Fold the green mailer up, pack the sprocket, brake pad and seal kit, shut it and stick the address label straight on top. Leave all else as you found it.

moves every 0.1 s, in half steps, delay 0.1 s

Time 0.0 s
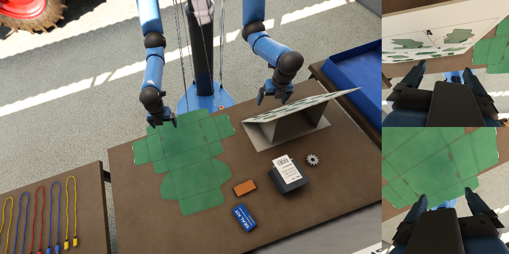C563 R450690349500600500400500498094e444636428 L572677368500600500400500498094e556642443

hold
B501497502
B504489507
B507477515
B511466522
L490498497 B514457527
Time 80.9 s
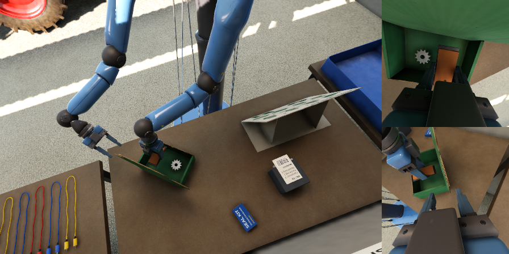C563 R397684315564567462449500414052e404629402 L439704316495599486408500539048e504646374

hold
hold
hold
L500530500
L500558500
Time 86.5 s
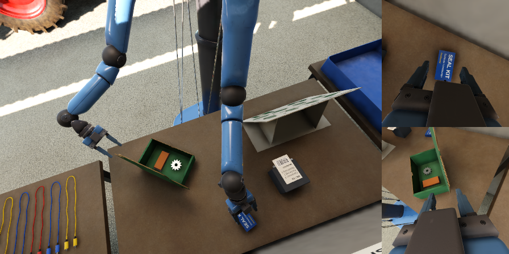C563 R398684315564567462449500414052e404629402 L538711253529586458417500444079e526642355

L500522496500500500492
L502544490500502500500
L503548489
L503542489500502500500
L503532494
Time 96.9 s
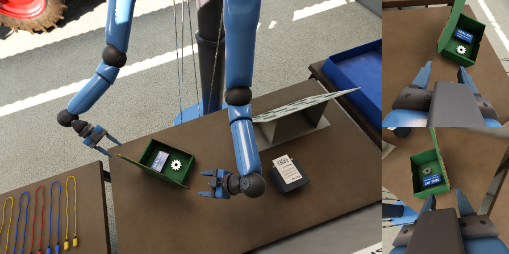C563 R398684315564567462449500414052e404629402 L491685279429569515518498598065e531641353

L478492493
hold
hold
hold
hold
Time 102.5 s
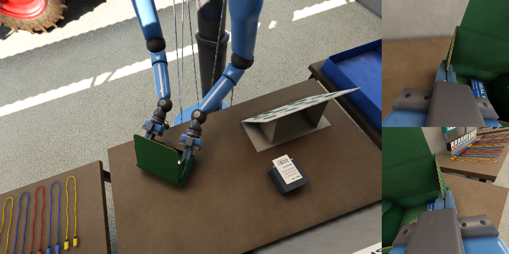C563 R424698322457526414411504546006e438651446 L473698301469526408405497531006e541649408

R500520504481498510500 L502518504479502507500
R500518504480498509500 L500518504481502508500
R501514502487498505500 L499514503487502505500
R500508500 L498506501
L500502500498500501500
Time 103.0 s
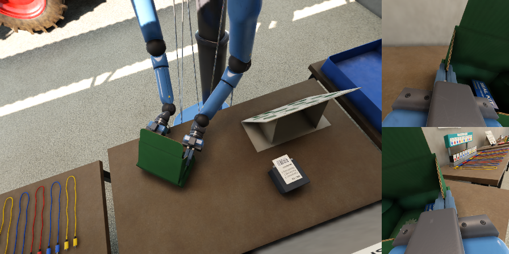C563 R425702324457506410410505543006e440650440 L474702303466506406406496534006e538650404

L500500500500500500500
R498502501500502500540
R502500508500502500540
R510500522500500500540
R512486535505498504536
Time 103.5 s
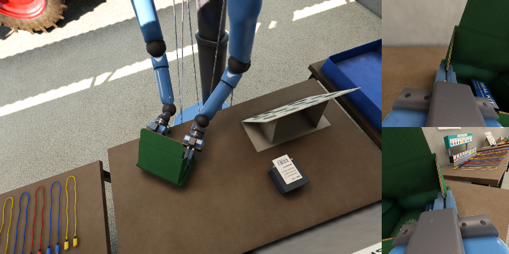C563 R425702325456507410410505544016e440650440 L474702303466506406406496534006e538650404

R509466543511496508500
R503444544518494513500
R499428544523492517500
R498420542524490519500
R497420538525488521500
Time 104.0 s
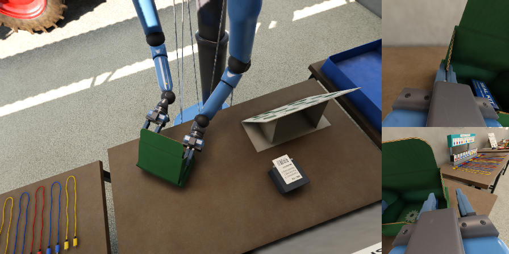C563 R427691336460515410409492540052e436651460 L474702303466506406406496534006e538650404

R498422535525488521500
R502424524522486520500
R506428508521482518500
R510432497521478518500
R515436481520472516500
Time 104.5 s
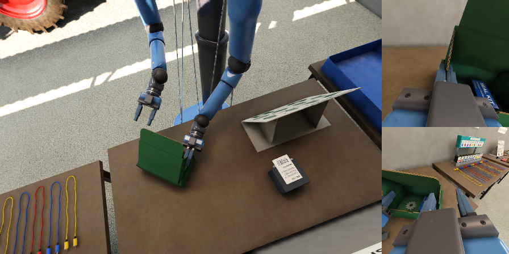C563 R427670344468529410408468523052e434648475 L474702303466506406406496534006e538650404

R520440465517468516500
R525440453517464516500
R531438440520458516500
R537442430522452515500
R541458428521448514500
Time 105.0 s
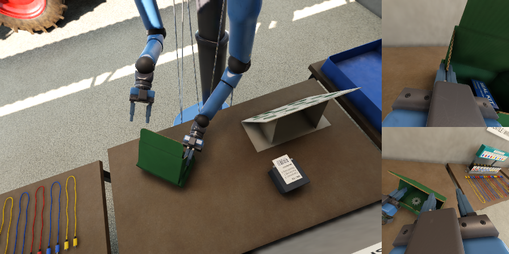C563 R433653333491542410412454487052e437651463 L474702303466506406406496534006e538650404

R542478434523448513500
R540504444526448511500
R541528453528448510500
R542552459530450509500
R540566469530452509500
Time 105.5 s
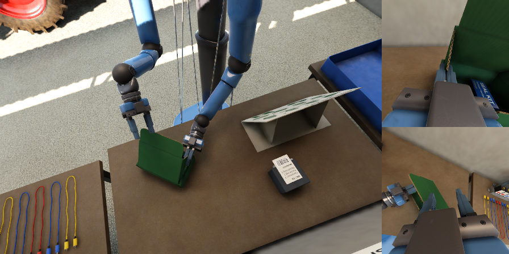C563 R444650316526563427437454438052e435649431 L474702303466506406406496534006e538650404

R536568487528460505500
R531564506523472501500
R525562525519486497500
R518564533518496495500
R510572522518500495500
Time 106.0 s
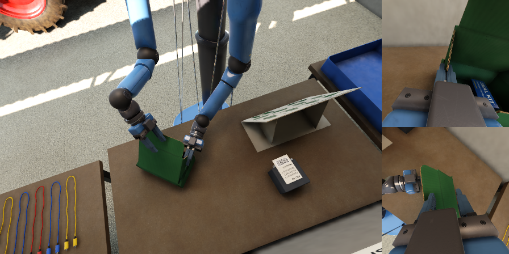C563 R453668314544578455462471412051e434644417 L474703303466507406406496534006e538650404

R500574504515502494500
R494560489510502497500
R492548481506502499500
R491538480
R491530482
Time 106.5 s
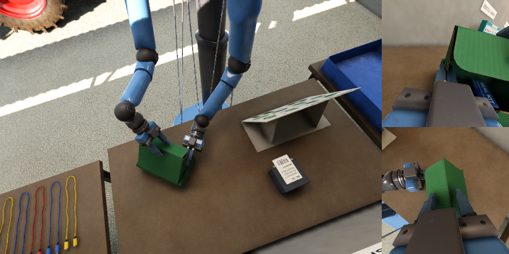C563 R454684314548580465461484409052e433643414 L474702303466506406406496534006e538650404

R492520489
hold
hold
L501500502500500500514
hold
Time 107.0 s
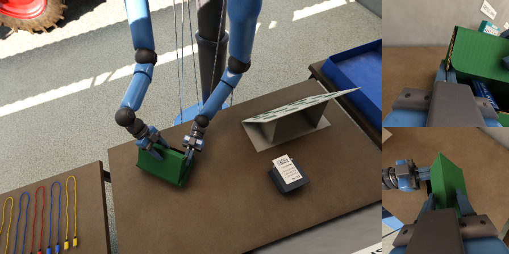C563 R453687312548580465461484409052e433642412 L474702303466506406406496534006e538650404

hold
hold
hold
L503500510
L509498525
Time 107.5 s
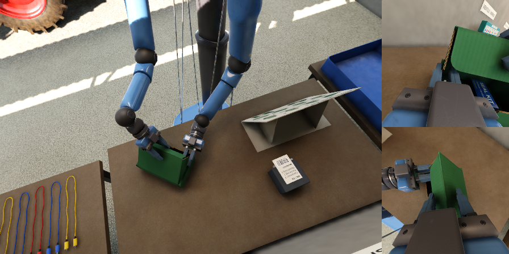C563 R453687312548580465461483409052e433642412 L474702303466506406406496534020e538650404

L517496548
R497504499498502501500 L523492569
R499510503493502504500 L526484579
R500518509488500507500 L527476576
R503528514481500508500 L522476563
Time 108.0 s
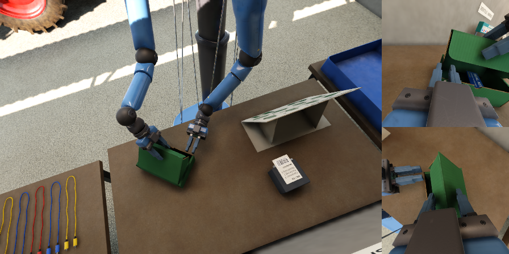C563 R453688313547580462461480410052e433643414 L480700320466507406406496533020e550647410

R504534516476502511500 L516480546
R505538518474502511500 L508488528
R505540518473502512500
R504540516473502512500 L500500500
R503536514474500511500
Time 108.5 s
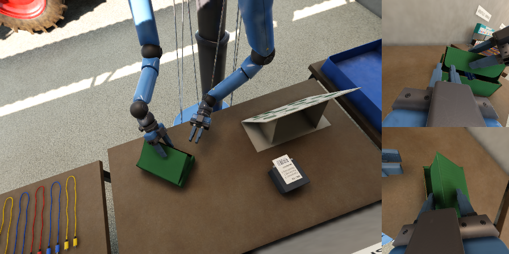C563 R455697317539573444464456418053e436648428 L483696329466506406406496534020e562644408

R500522509481500508500
R498510505493502504500
hold
hold
hold
hold
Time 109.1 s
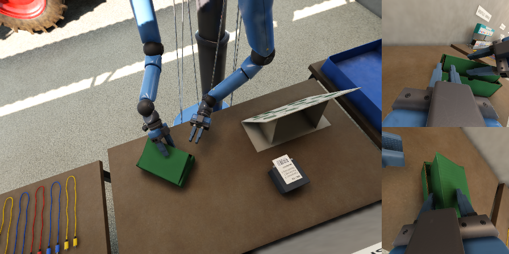C563 R455700319536568436467446423053e437650435 L483696329466506406406496534020e562644408

L498498501
hold
hold
R496502502500500500531
R500508509
R505512518
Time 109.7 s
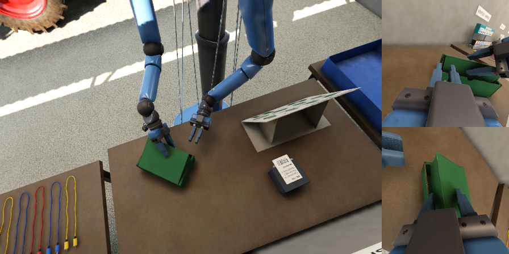C563 R455701319536568436467446423053e437650435 L483696329466506406406496534020e562644408

R508514523
R509514520
R508518519
R508524519
R507530517
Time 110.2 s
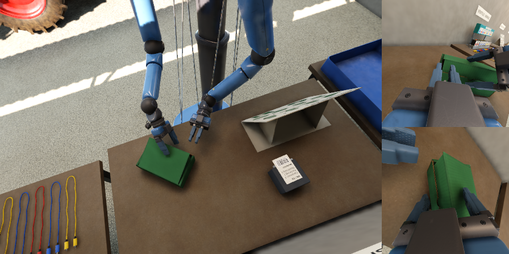C563 R457705324536568436467445423084e437650440 L483696329466506406406496534020e562644408

R505534513
R502528508
R502520504
R501516502
R501514502
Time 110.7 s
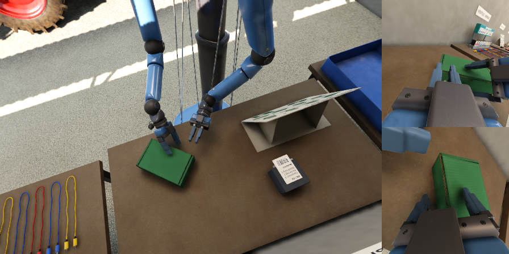C563 R458712326536568436467445423084e437651441 L483696329466506406406496534020e562644408

R500508500
hold
hold
L473454501495508496480
L447408503490514490500
L439392505489516488500
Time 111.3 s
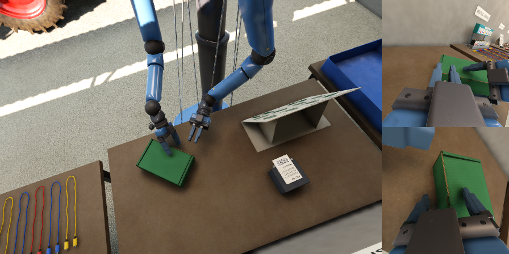C563 R458713326536568436467445423084e437651441 L481692329464505407407498536020e563643408

R500496500 L441392504489516488500
R500470500 L440392503489518488500
R503438496 L441394504489518488500
R509418484492490498500 L439392505486516487500
R517412468481480494500 L439392505486516487500
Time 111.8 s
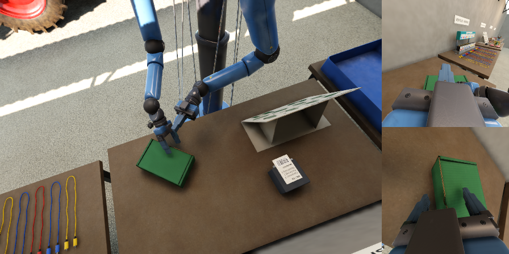C563 R459704326537568436467445423084e437651442 L463660330449501414415514550000e565642408

R524414451472470490500 L441394504489518488500
R530416441467464488500 L441394504489518488500
R533418439464462488500 L439394501488516486500
R532418442465462489500 L440398498491516487500
R529424448468464490500 L446410493495518487500
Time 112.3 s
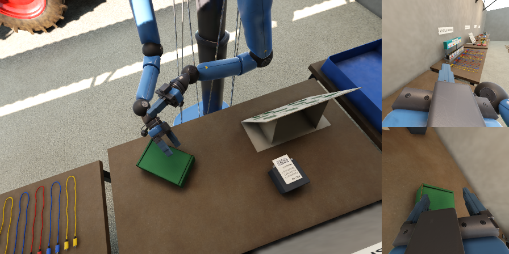C563 R466683313559547435482429432084e436649431 L448633332437499422425528560000e558646406

R527430454469468489500 L449420489500520487500
R527434456472470490500 L449428482504520486500
R525434457473468492500 L449432473509522486500
R522440461475470491500 L446436468512524484500
R514462475483482493500 L443432460516528483500
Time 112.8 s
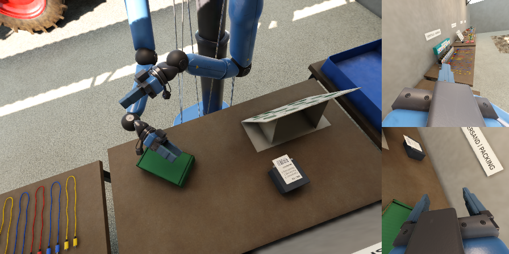C563 R473664300581524447494413451084e433641410 L434611327425508434441535572000e535651398

L440430455520530482500
L439428453522532481500
L441428457521530480500
L463448472515520485500
L488478490
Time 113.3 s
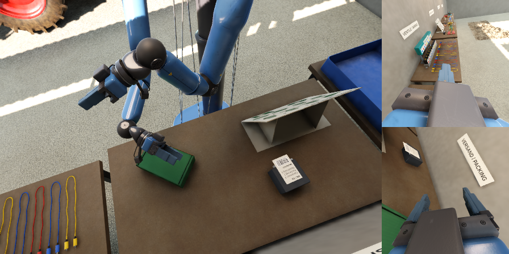C563 R475659297586517452495409458084e432637404 L417592315414531460469529591000e498641366

hold
hold
hold
hold
B500500502
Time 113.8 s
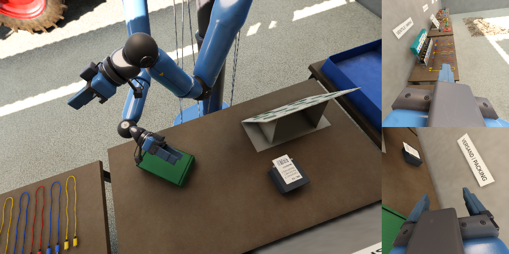C563 R475659297586517452495409458084e432637404 L416589314413535464473527592000e495638362

B499502511
B497504525
B494507540
B492509552
B491510561
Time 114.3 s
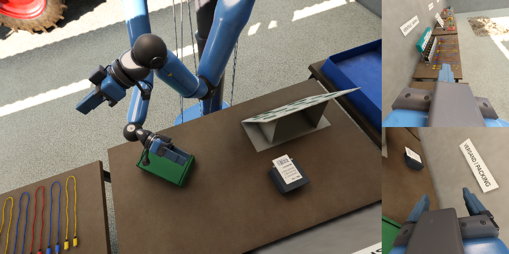C563 R490659296590517460498410457084e440637398 L429589307417535456464527589000e507638363

B490511568
B489511571
B490511571
B490510568
B491509562
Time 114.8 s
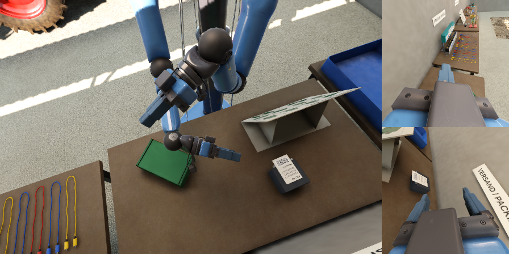C563 R536659302597518485510410459084e462637387 L475589297431535436442527577000e535638371

B493508552
B495506540
B496504527
B498502513
hold
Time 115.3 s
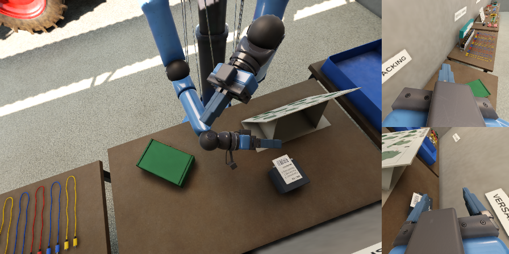C563 R562659312598518500516410461084e472637384 L502589297442534426431527567000e547638378

hold
hold
hold
hold
hold
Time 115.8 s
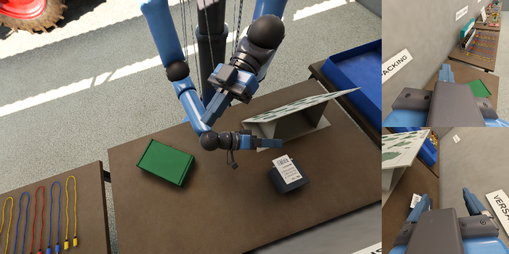C563 R562659312598517501516410461084e473637384 L502589297442535426431527567000e547638378

hold
hold
hold
R500502500 L498502500
R500508500e500508500 L500508500e500508500
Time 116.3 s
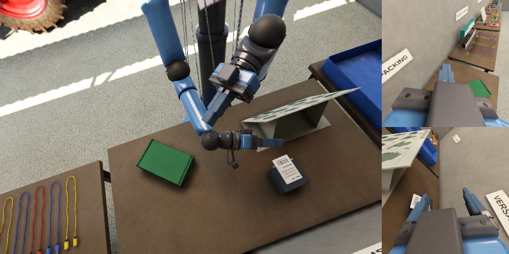C563 R562659312598517501516410461084e473637384 L502589297442535426431527567000e548638378

R500518502e500520500 L502518502e500520498
R500528500e500532500 L502528502e500530498
R500538500e500538500 L500538500e500538500
R500548500e500540498 L498548498e502544506
R500550500e500540498 L500550500e502546508
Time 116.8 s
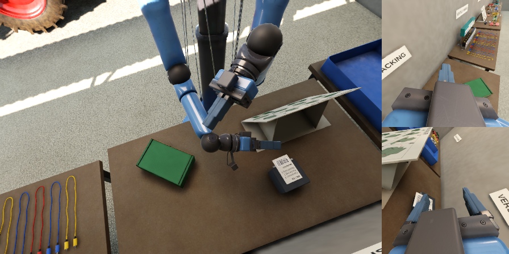C563 R562666312598518501516410461084e473643384 L502595297442535426431527567000e548645379

R500546500e500540498 L500546500e502544504
R500542500e500540500 L500542500e500542500
R500540500e500540500 L500540502e500540500
R500538500e500540500 L500536502e500540498
R500538502e500542502 L500538500e500540498
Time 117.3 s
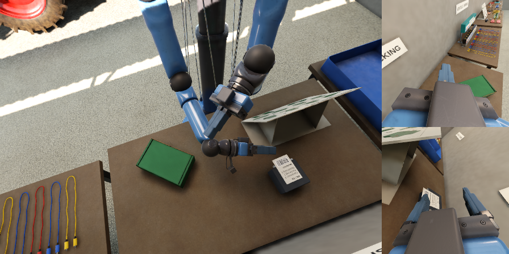C563 R562678312598517501516410461084e473654384 L502608297442535426431527567000e548657380

R500540502e500542502 L500540500e500540500
R500538500e500540500 L500538500e500540498
R500538500e500540500 L500538502e500540498
R500540500e500540500 L500540502e500540500
R500540500e500540500 L500540500e500540500
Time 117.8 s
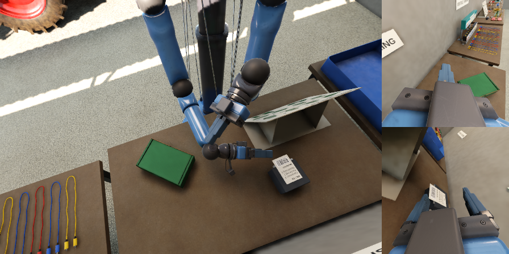C563 R562689312598517501516409461084e473666384 L502619297442535426431527567000e548668380

R500540500e500540500 L500540500e500540500
R500540500e500542500 L500540500e500540500
R500540502e500542500 L500540500e500540500
R500536502e500542502 L500536500e500538498
R500536500e500540500 L500534502e498538496
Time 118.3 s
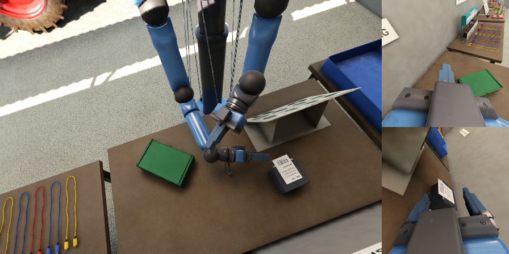C563 R562701312598517501516410461084e473677384 L502631297442535426431527567000e548679380

R500530500e500542500 L500530502e498536492
R500520500e500534502 L500520500e496526490
R500510500 L500508500
hold
hold
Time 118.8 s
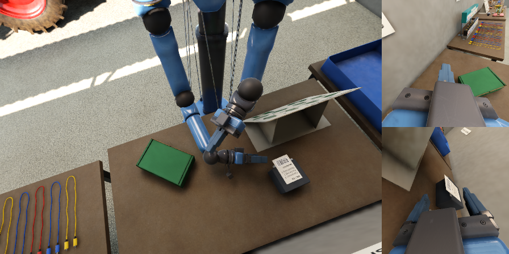C563 R562708312598517501516410461084e473686384 L502637297442534426431527567000e547687378

R500500502
hold
R502500500500500500460
R518500500500500500460
R540498501498498500460
